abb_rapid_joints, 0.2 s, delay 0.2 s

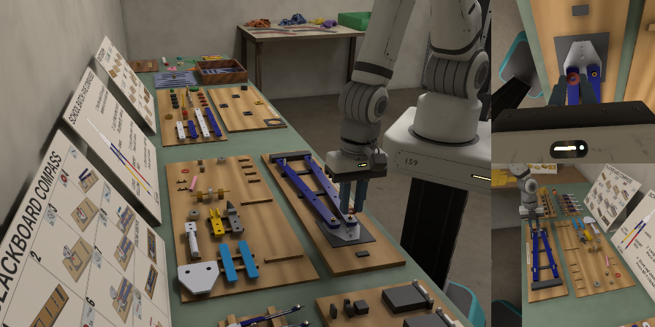R joints 15 27 133 0 21 119, 425 -96 53, 0 0 -100, 73 -69 0, 21. Torso joints 505. Base. Camera 1147 132 511, -74 -50 -44, -55 83 -1
MoveAbsJ [14.7,26.6,132.8,-0.3,20.6,118.8], vmax, fine, tool0;
g_MoveTo 20.9;
Set_torso [505.0];
Set_base [0.0,0.0,0.0];

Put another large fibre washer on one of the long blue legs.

MoveAbsJ [14.6,27.1,132.9,-0.3,19.9,119.3], vmax, fine, tool0;
g_MoveTo 17.0;
